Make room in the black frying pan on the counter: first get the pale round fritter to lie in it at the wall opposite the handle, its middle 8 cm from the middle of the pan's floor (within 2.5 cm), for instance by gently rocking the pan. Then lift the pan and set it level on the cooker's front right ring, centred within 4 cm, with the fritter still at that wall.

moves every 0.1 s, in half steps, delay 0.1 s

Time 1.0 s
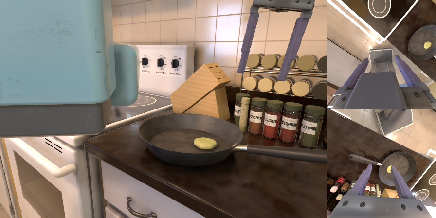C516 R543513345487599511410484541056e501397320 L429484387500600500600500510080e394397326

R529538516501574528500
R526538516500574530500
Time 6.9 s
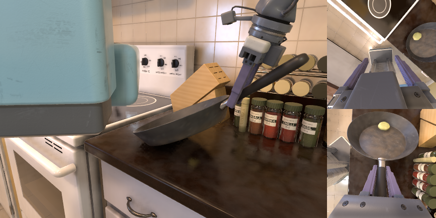C516 R539530365479594527565493576025e517409331 L429484387500600500600500510080e395397326

hold
hold
R496496502502500504500
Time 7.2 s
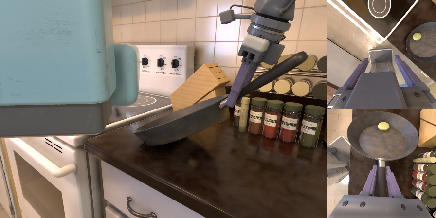C516 R539530365479594527565493576025e516408331 L429484387500600500600500510080e394397326

R489496506503500506500
R478498515508500512500
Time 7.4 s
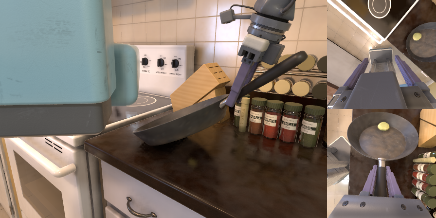C516 R538530365479594527565493576025e516408331 L429484387500600500600500510080e394397326

R466502523511500518500
R452504532517500526500
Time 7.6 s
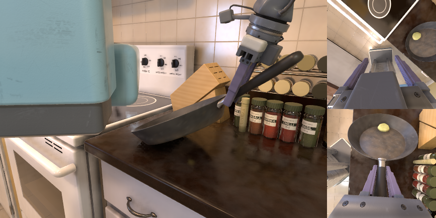C516 R537530367477593528565493576025e517408331 L429484387500600500600500510080e395397326

R442504540521500533500
R440504542523500534500
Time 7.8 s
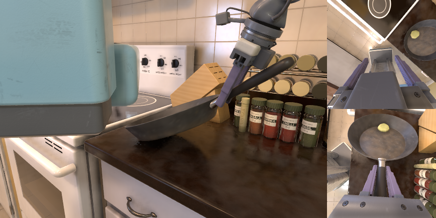C516 R532531369471590532565495575025e518409332 L429484387500600500600500510080e395397326

R444504541520500529500
R455502532517500523500
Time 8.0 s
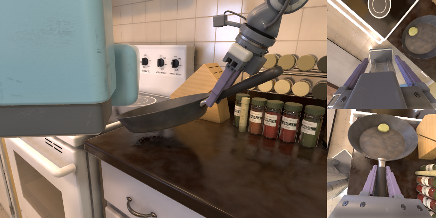C516 R527532373463586536566496575025e520412334 L429484387500600500600500510080e394397326

R467500521511498518500
R479498511509498514500
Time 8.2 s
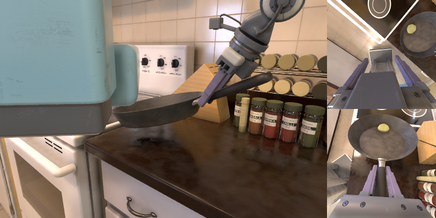C516 R524533376459582539566497575025e521414335 L429484387500600500600500510080e394397326

hold
hold
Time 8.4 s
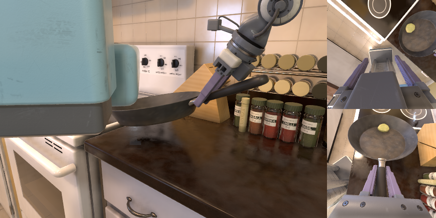C516 R522533377457582539566498575025e522415336 L429484387500600500600500510080e394397326

R497494500506502508500
R500494500508500510500
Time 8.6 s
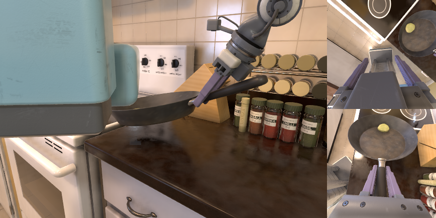C516 R522533377457581540565498576025e522415336 L429484387500600500600500510080e394397326

hold
hold
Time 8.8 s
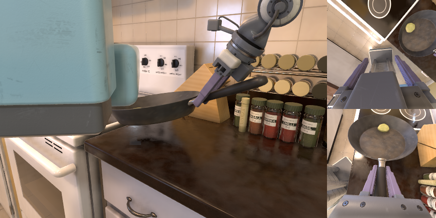C516 R522533377456580540566498575025e522415336 L429484387500600500600500510080e395397326

hold
R490496505508502510500
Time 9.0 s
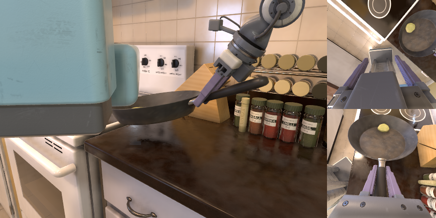C516 R522533377456580540565498576025e523415336 L429484387500600500600500510080e395397326

R481498512510502512500
R460502526512500516500
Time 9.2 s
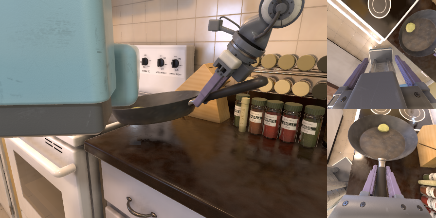C516 R522533377456580541566498575025e523415336 L429484387500600500600500510080e394397326

R442506540514500518500
R420508555514498521500
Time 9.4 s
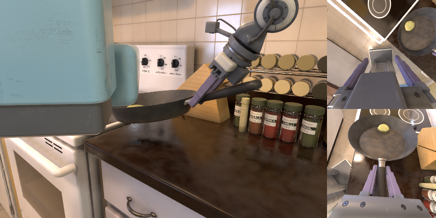C516 R520534379454578543566498575025e523416337 L429484387500600500600500510080e394397326

R403510565515498522500
R393508573514498521500
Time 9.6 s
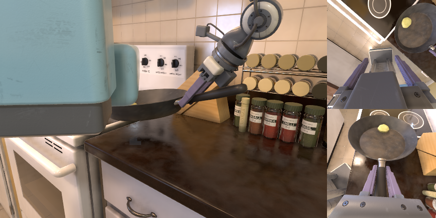C516 R512535384451575545566499575025e523418341 L429484387500600500600500510080e394397326

R386508578512498516500
R385506579
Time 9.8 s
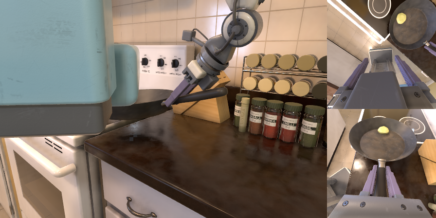C516 R505536389448572546566500575025e521420347 L429484387500600500600500510080e394397326

R382504579506498511500
R383508581501498501500
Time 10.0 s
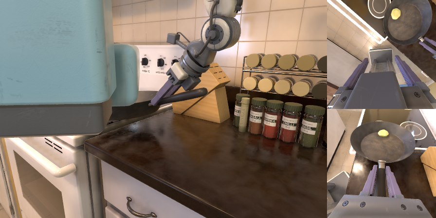C516 R495537396447570547567500575025e517421354 L429484387500600500600500510080e394397326

R383500581
R382504576
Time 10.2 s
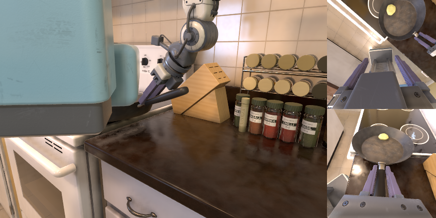C516 R483539405448571548567499574025e510422360 L429484387500600500600500510080e394397326

R386510578
R392520574502498504500
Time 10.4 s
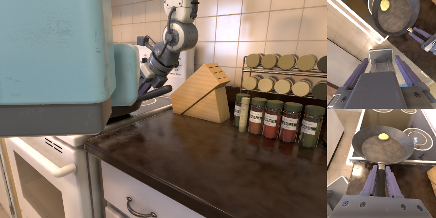C516 R473539412447570548567499575025e502422366 L429484387500600500600500510080e395397326

R400534568
R420548555
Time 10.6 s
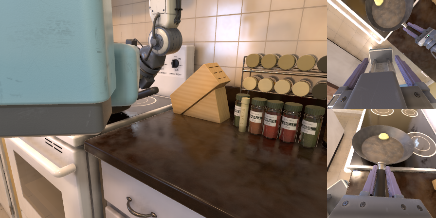C516 R464541418446570548566500575025e495424371 L429484387500600500600500510080e395397326

R445556537
R470550518
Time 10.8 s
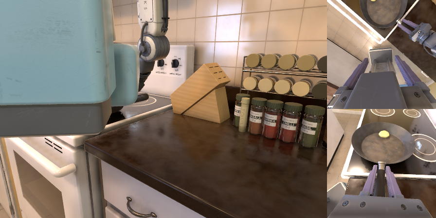C516 R457545423446569548566500575025e489428376 L429484387500600500600500510080e395397326

R486540509
R494528503
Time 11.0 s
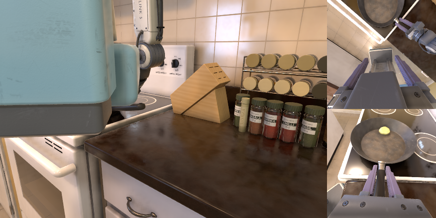C516 R455550424446569548566500575025e487433379 L429484387500600500600500510080e394397326

R499526499
R499526499
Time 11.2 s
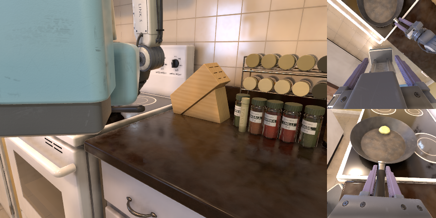C516 R455550425445569548566500575025e487435380 L429483387500600500600500510080e395397326

R496522502
R497514500
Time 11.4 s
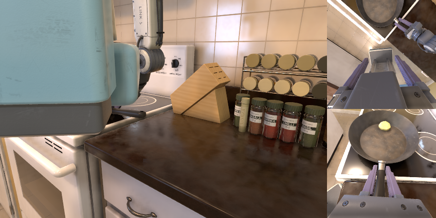C516 R455552425446569548566500575025e487436381 L429484387500600500600500510080e395397326

hold
hold
R496506502
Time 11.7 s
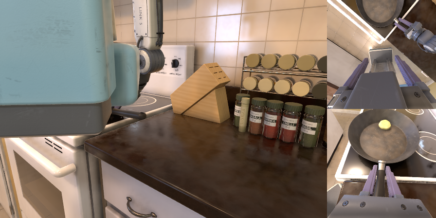C516 R455552425446569548566500575025e487436381 L429484387500600500600500510080e395397326

R494500503
R493494505
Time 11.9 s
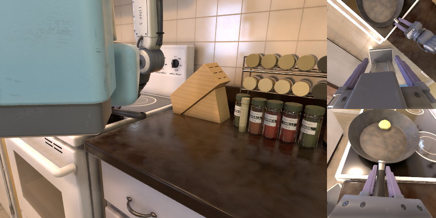C516 R455552425446569548566500575025e487436381 L429484387500600500600500510080e395397326

R493492505
R494496503
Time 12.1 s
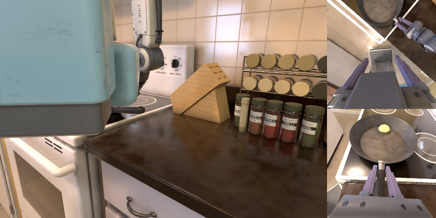C516 R454550425445569548566500575025e486435380 L429484387500600500600500510080e394397326

R497498503
hold
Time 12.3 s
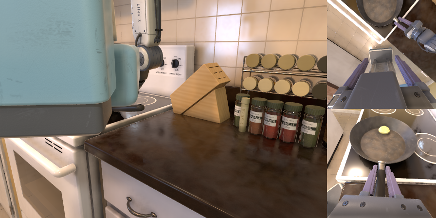C516 R454550426446569548566500575025e486434380 L429484387500600500600500510080e394397326

hold
hold
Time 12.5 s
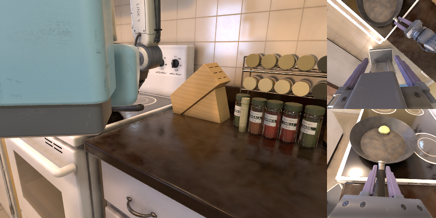C516 R454550426446569548566500575025e485434380 L429484387500600500600500510080e394397326

R500498500500500500531
hold
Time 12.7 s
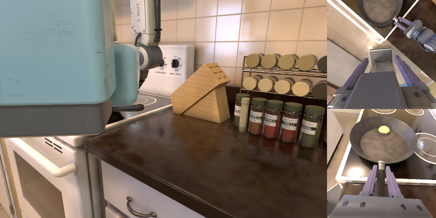C516 R454550426446569547566500575025e485434380 L429484387500600500600500510080e394397326

hold
hold
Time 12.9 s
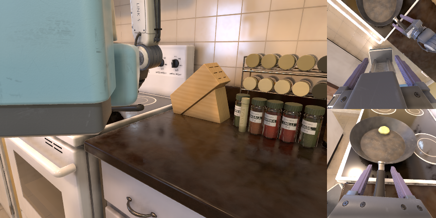C516 R454550426446569548566500575056e485434380 L429484387500600500600500510080e394397326

R500500497
R501490496
R507476493
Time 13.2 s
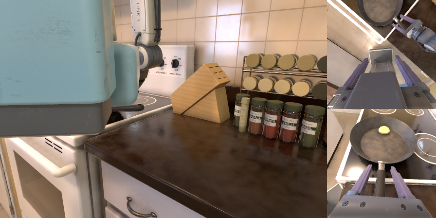C516 R454550426446569547566500575056e485434380 L429484387500600500600500510080e394397326

R514450488
R520426483
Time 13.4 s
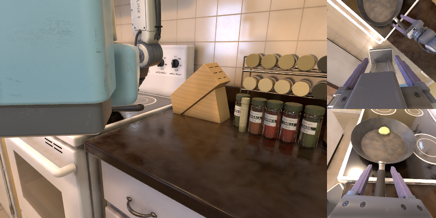C516 R454548425446569547566500575056e485433379 L429484387500600500600500510080e395397326

R526406478
R527396476
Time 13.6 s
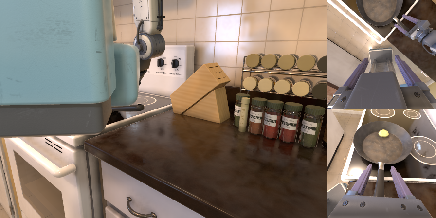C516 R456541424446569548566500575056e486428376 L429484387500600500600500510080e395397326

R529398475
R526404478
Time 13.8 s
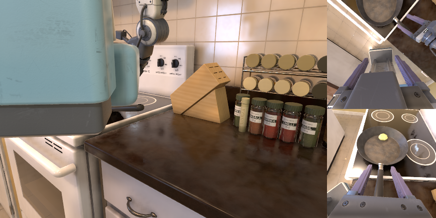C516 R459532422446569548566500575056e487420370 L429484387500600500600500510080e395397326

R520426481
R514448488
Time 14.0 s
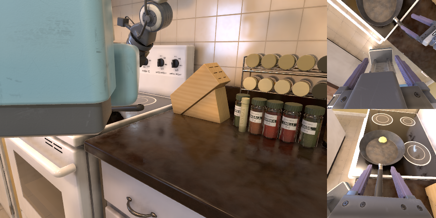C516 R461524420446569548566500575056e487413363 L429484387500600500600500510080e395397326

R507472493
hold
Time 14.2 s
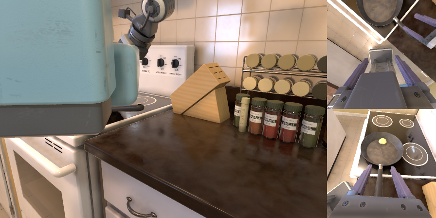C516 R462520419446570548566500575056e487410359 L429484387500600500600500510080e395397326

hold
hold
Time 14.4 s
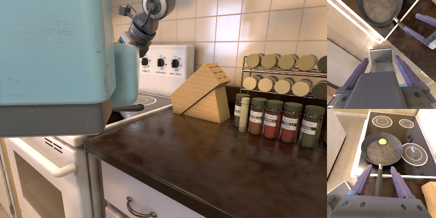C516 R462519418446570547566500575056e487409357 L429484387500600500600500510080e395397326

hold
hold
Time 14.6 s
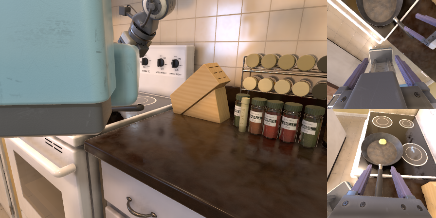C516 R462519418446570547566500575056e487409357 L429484387500600500600500510080e394397326

hold
hold
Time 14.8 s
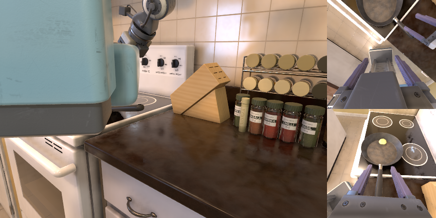C516 R462519418446569547566500575056e487409357 L429484387500600500600500510080e395397326

hold
hold
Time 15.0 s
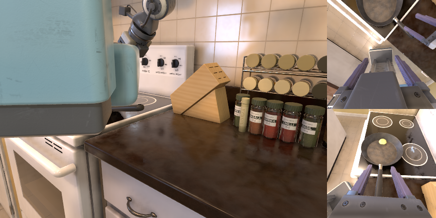C516 R462519418446569547566500575056e487409357 L429484387500600500600500510080e395397326

hold
hold
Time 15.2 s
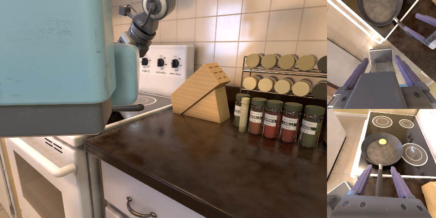C516 R462519418446569547566500575056e487409357 L429484387500600500600500510080e395397326

done
